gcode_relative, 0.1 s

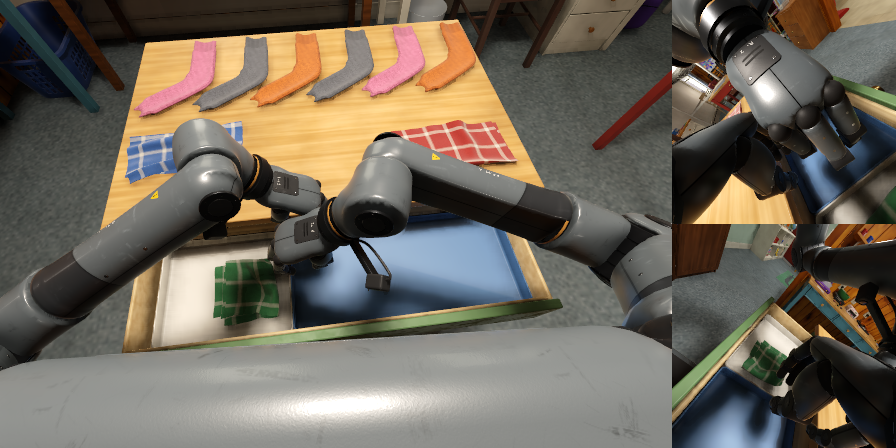R 295 42 155, 7 0 -100, 1 100 0, 27, tips 17 25 123, 25 68 125, 6 68 124, -13 40 67. L 374 42 154, 8 0 -100, 0 100 0, 26, tips 17 -26 123, 25 -68 125, 6 -68 124, -13 -40 67. Base. Head -3 63. Camera 109 -2 659, 46 -3 -89, -6 -100 0

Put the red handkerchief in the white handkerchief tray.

T1 G91 G1 X0.6 Y-0.8 Z-0.2 A0.0 B0.0 C0.0 S26.0
T2 G91 G1 X0.0 Y0.0 Z0.0 A0.0 B0.0 C0.0 S26.6
M100 (base) 16.2 -0.3 -2.7
